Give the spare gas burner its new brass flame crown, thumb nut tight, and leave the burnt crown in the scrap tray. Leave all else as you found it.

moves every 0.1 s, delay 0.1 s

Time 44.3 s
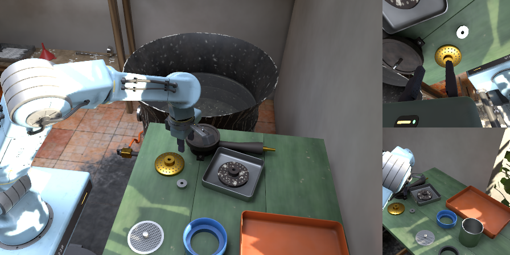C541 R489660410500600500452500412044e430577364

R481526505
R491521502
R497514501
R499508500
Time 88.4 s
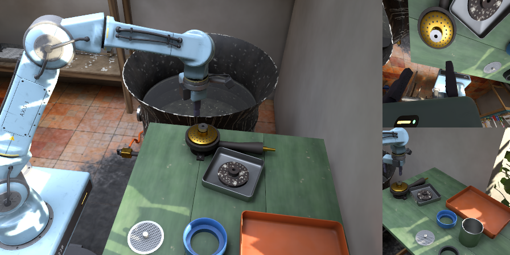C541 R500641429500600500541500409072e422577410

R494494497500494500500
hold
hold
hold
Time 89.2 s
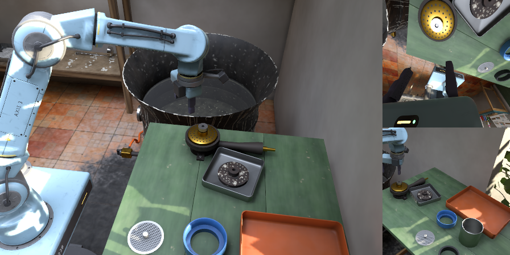C541 R497638427500600500550500413072e419575408

hold
hold
hold
hold
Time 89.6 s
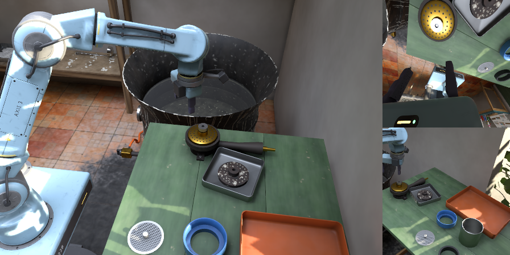C541 R497638427500600500550500413072e419575408

done
